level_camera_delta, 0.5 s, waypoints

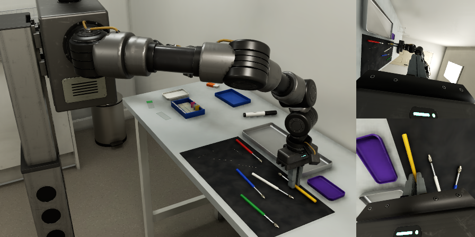R 320 733 1000, 0 100 0, -89 0 -46, 7. L 99 522 1436, 70 0 -71, 0 -100 0, 0. Camera 751, -1 45 89, 100 3 0

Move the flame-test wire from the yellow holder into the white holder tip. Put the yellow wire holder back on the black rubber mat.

R500506500500500500515 L500500500
